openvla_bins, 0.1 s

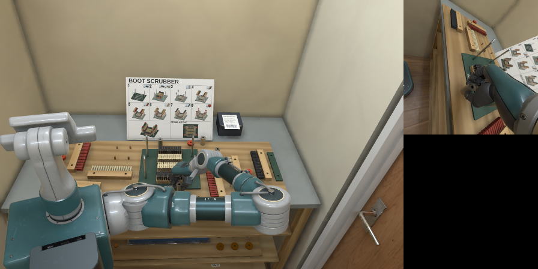R -85 204 1184, -7 76 64, -85 -38 36, 13, tips 16 35 123, 23 64 125, 4 61 124, -10 41 59, -21 40 53. Base. Camera 996, 7 -76 -64

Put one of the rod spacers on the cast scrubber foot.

128 128 128 128 128 128 0 128 127 129 128 128 128 129 130 129 128 128 128 128 128 128 128 128 128
